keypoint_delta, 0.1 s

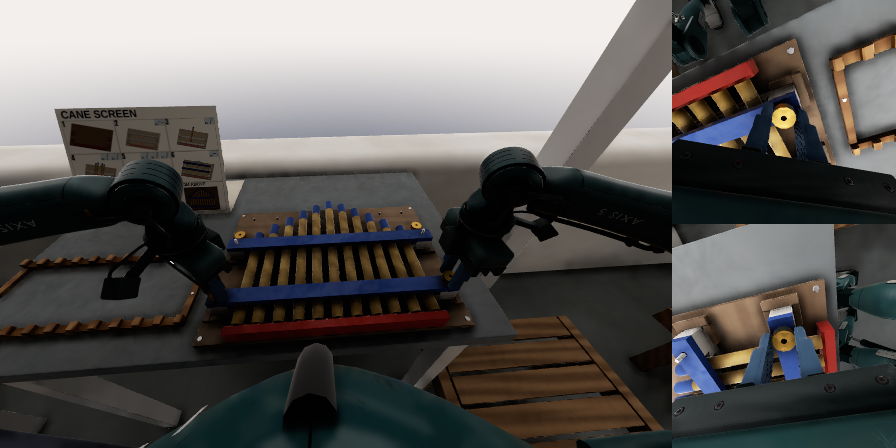R 218 354 250, -1 100 0, 7 0 -100, 25. L -218 356 218, 0 100 -1, -86 0 52, 26. Base. Head -4 42. Camera 424, 0 67 74, 100 0 0

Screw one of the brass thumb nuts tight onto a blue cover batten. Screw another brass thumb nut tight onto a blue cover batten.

R500501501503499473497499523 L501500500521500487476500512 B500500500
